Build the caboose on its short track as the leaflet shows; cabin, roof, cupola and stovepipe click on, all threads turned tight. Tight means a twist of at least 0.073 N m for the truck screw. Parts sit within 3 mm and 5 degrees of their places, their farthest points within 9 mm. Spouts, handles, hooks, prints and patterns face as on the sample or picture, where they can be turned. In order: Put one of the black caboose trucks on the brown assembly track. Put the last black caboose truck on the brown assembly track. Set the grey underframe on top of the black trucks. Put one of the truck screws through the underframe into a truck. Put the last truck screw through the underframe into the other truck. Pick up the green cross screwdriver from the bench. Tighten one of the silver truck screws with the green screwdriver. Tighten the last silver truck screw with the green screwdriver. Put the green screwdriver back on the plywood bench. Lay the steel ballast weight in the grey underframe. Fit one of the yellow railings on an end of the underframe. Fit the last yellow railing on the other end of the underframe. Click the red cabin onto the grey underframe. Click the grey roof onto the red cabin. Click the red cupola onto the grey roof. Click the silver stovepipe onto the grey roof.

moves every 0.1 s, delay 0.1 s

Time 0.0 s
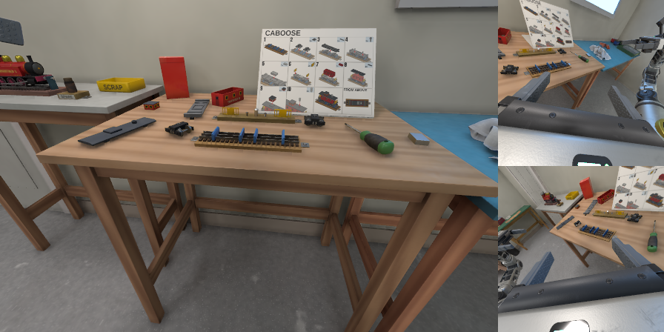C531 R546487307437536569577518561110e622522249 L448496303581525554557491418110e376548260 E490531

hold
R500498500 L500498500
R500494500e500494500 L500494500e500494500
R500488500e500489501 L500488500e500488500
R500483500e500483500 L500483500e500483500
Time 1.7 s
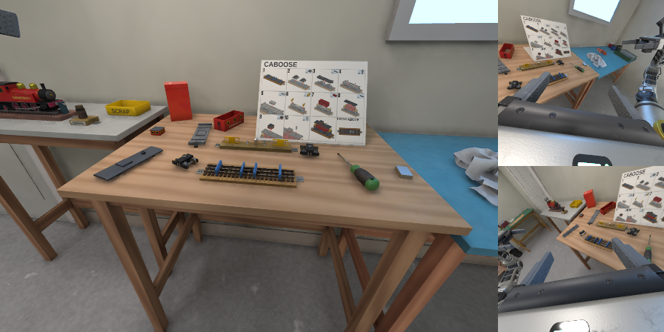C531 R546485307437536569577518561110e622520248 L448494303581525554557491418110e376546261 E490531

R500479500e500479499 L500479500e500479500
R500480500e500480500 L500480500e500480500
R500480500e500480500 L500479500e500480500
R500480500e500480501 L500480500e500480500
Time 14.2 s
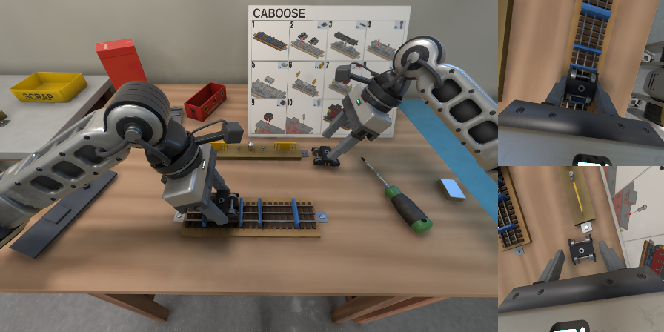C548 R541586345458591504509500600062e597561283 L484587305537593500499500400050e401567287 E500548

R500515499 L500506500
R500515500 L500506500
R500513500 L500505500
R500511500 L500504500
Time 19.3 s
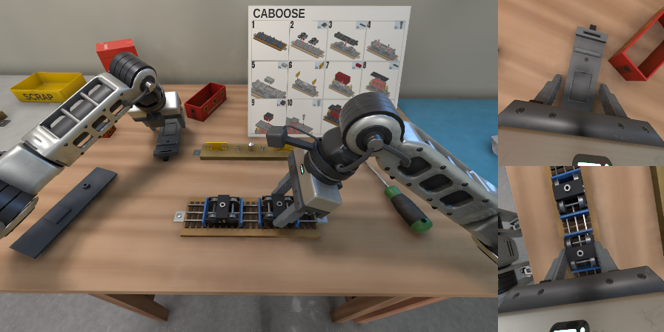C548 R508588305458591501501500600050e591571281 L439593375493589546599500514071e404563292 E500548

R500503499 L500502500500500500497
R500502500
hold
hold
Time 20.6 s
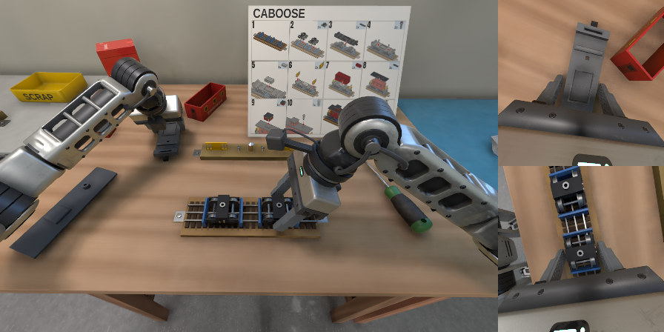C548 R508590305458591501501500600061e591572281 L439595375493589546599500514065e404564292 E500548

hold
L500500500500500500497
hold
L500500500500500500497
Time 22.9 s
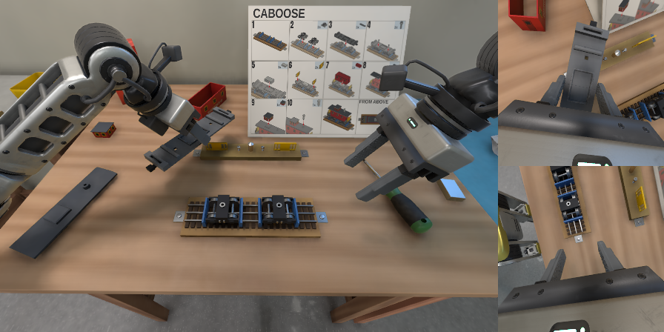C548 R541568308457590502504499600061e613555266 L470575340531589535573501432058e398561289 E500548

R508497501 L532501462500527499500e509508502
L532501462500527499500
L531501462499527500500
L531501461499527500500
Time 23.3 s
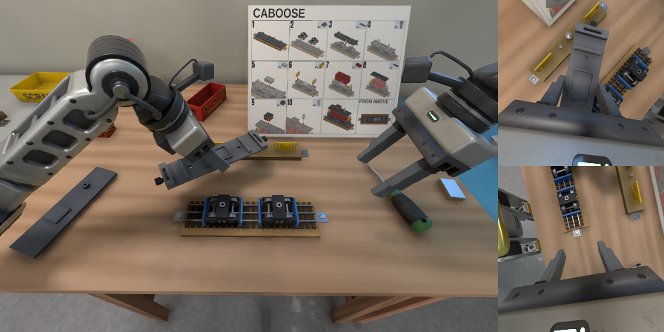C548 R544567308456590502504499600061e614554265 L483575324542589519541500409058e403564291 E500548

L530503462500526500500
L527508465500524500500
L522511472500520500500
L512513484500511500500
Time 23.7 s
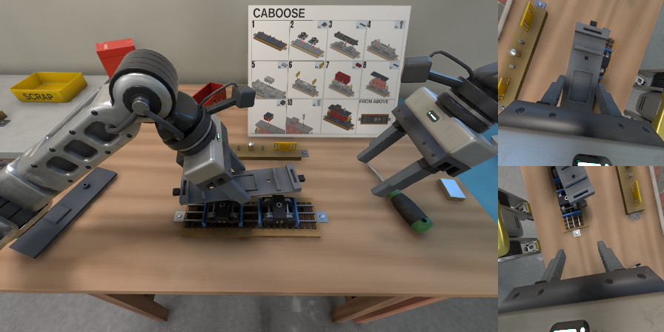C548 R544567308456590502504499600061e614554265 L495578308546589503505500400058e410566293 E500548

L504511494500504500500
L500506499
hold
hold
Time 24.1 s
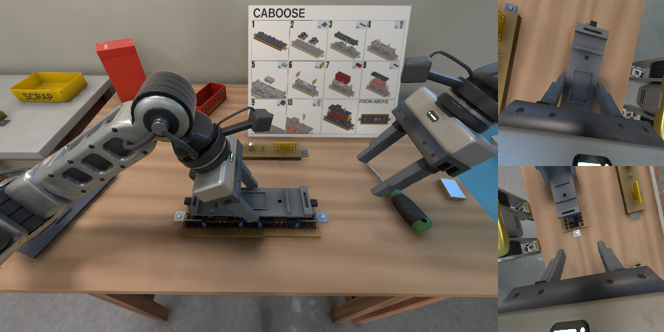C548 R544567308456590502504499600061e614554265 L497581305546589499498500400058e410567293 E500548

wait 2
L500503500
L500506500
L500507500499500500500
L500505500
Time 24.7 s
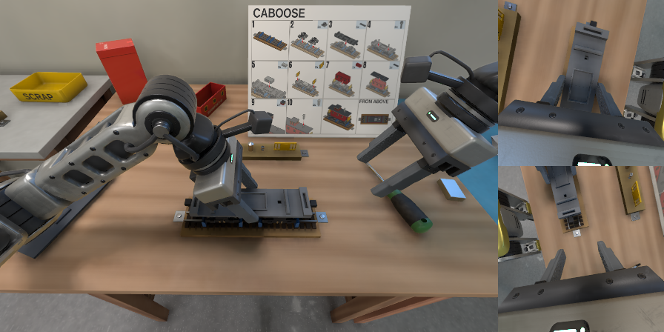C548 R544567308456590502504499600061e614554265 L497583305546589500498500400058e410568292 E500548

L500503500
hold
hold
L500501499500500500510
hold
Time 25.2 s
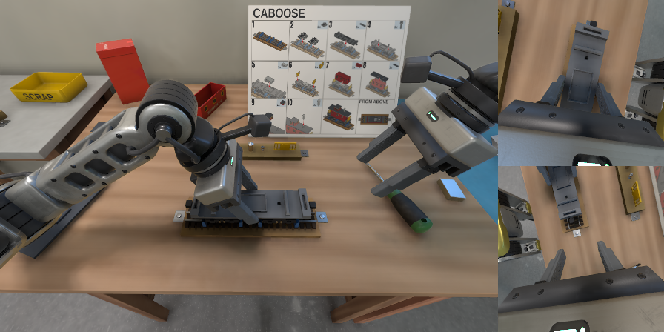C548 R544567308456590502504499600061e614554265 L497584305546589499498500400058e410569292 E500548

L500501500
hold
R498501502500500500497 L500498500
R494502506 L500494500
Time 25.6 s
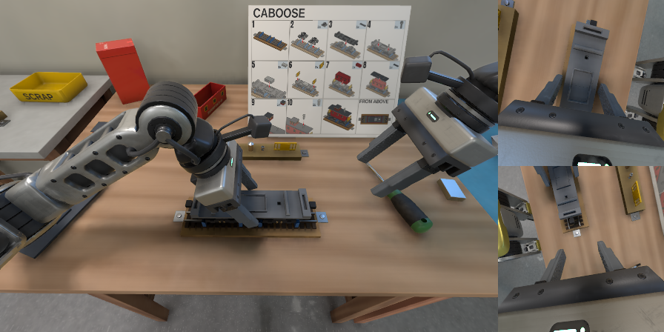C548 R544567308456590502504500600061e614554265 L497584305546589499498500400068e409569291 E500548

R487505514500500499497 L496487501
R478509523 L489481502500499499500
R470512531500500500497e473510533 L477481504
R465513536e471505534 L465486506500498498500
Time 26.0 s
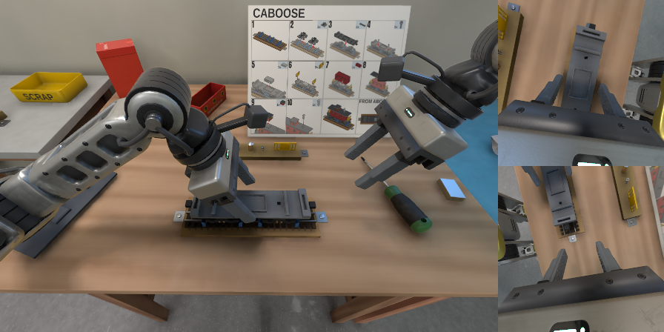C548 R539569314457590502504500600055e609557272 L495579306546589499499500400068e408566292 E500548

R462514539500499501497e468503534 L461491506500498497500e467496479
R461515540e464504533 L465495505
R462515540500499500497e461504531 L473498504500499499500
R462514541 L483499503500499499500
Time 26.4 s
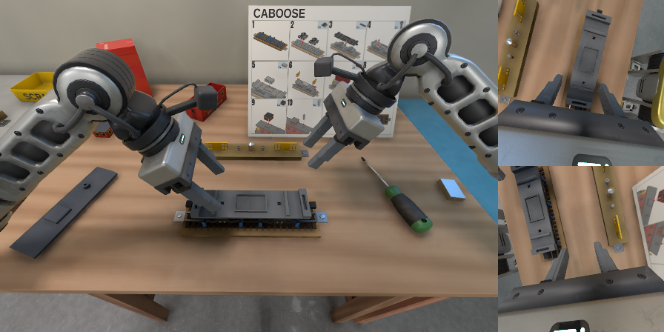C548 R521576332456590501503501600046e591559290 L479574308549587501501500400068e394563284 E500548

R464514538501500500497 L490499501
R467513535
R475510528501500501497
R483506518
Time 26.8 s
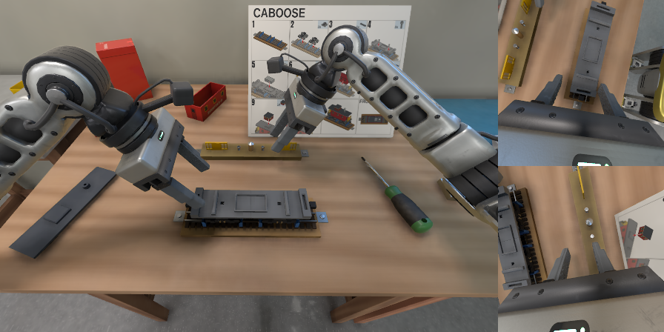C548 R506581347456590500502501600040e576558299 L475574309550587501502500400068e391563282 E500548

R491503510501500500497
hold
R500500501501500500497
hold
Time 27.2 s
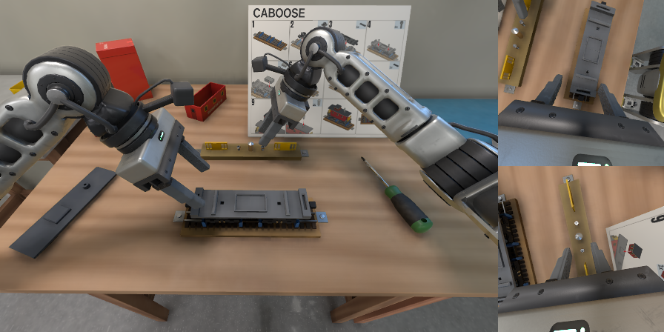C548 R503583351457590500502500600037e573557301 L475574309550587501502500400068e391563282 E500548

R500500500500500500497
hold
R500500500500500500497
R500502500
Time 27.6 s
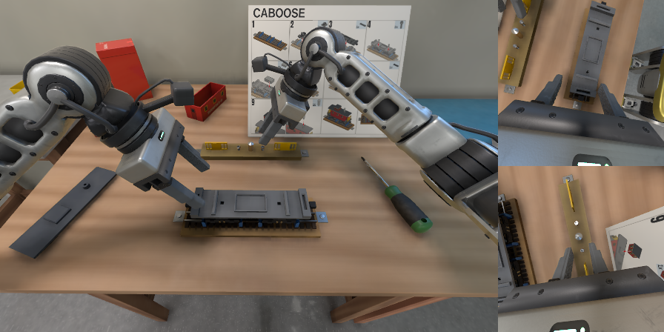C548 R503583351457590501501500600028e573557300 L475574309550587501502500400068e391563282 E500548

R500506500500500501497
R499511499
R499515499500500500497
R499515499
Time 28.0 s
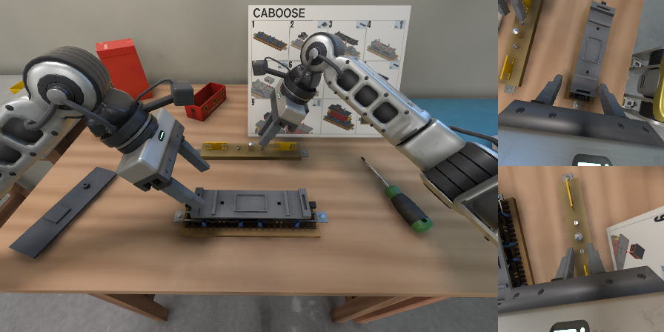C548 R503586351456590501501500600022e573559299 L475574309550587501502500400068e391563282 E500548

R500513500500500500497
R501509500
hold
hold
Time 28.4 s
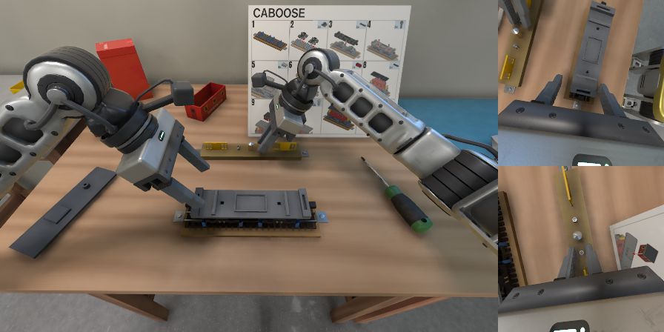C548 R503591351456590501501500600019e573561299 L475574309550587501502500400068e391563282 E500548

hold
R499500500500500500497
R499500500500500500496
R500500500500500500497
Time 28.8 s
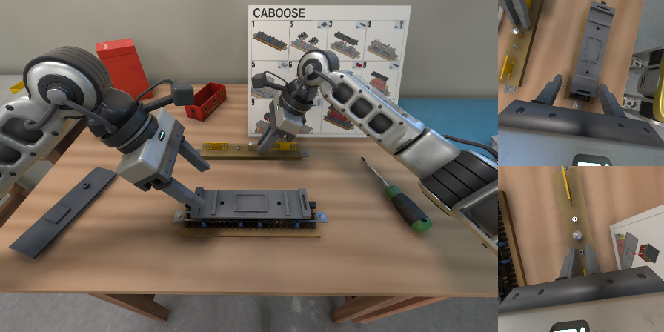C548 R502591351456590501501500600015e573561299 L475574309550587501502500400068e391563282 E500548

hold
R500499500500500500497
hold
R500500500500500500497
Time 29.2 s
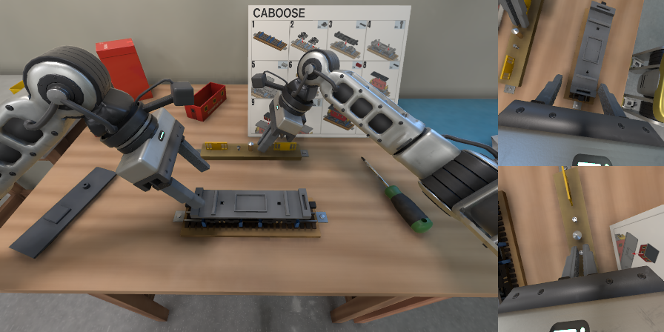C548 R503590351456590501501500600009e573561299 L475574309550587501502500400068e391563282 E500548

hold
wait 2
R500498500
R500492500
R500484496
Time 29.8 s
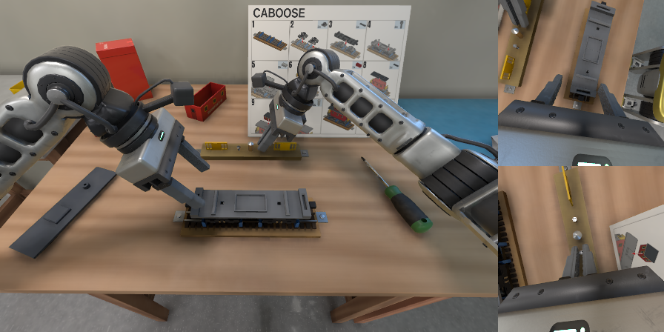C548 R503590351456590501501500600008e573561299 L475574309550587501502500400068e391563282 E500548

R501476490
R503475477
R505480462e517505490
R506486451
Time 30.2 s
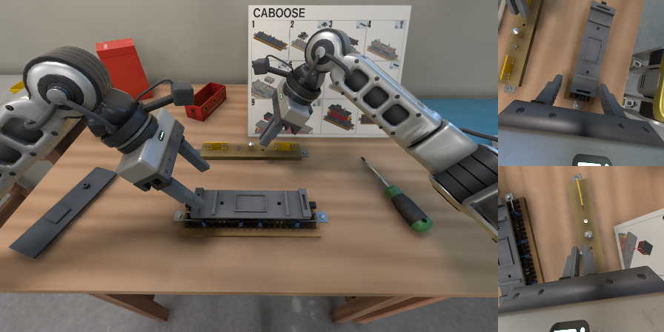C548 R504580341456590501502499600008e578560297 L475574309550587501502500400068e391563282 E500548

R507490447
R507492446
R507492447
R506495451
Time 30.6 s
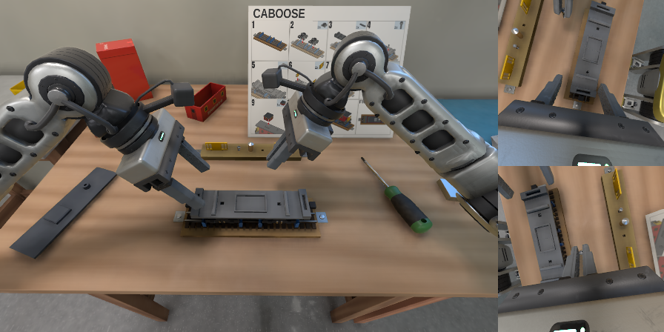C548 R507576319456590502502499600008e587562291 L475574309550587501502500400068e391563282 E500548

R505501457
R504506469
R502510485
R500510495
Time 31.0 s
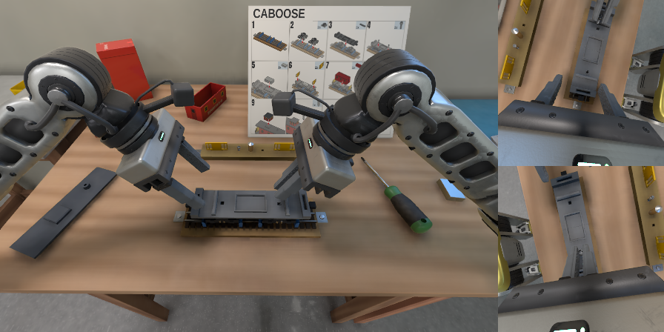C548 R508577306456590501502499600008e592565286 L475574309550587501502500400068e391563282 E500548

hold
hold
hold
R499502500
R498505500
